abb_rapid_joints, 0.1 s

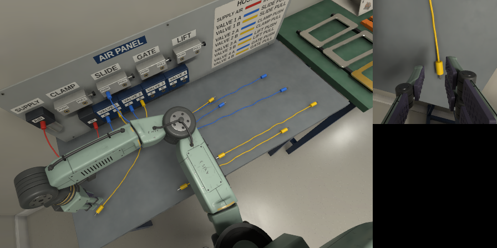R joints 8 102 -75 103 106 -100 -11, 561 344 100, -1 4 -100, -95 -32 0, 28. Torso joints 600. Base. Camera 338 38 753, 42 -15 -89, -48 -88 -8
MoveAbsJ [8.3,102.0,-74.6,102.8,105.8,-99.9,-11.1], vmax, fine, tool0;
g_MoveTo 27.8;
Set_torso [599.7];
Set_base [0.0,0.0,0.0];

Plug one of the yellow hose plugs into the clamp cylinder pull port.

MoveAbsJ [6.7,100.5,-75.3,103.7,104.5,-99.4,-15.1], vmax, fine, tool0;
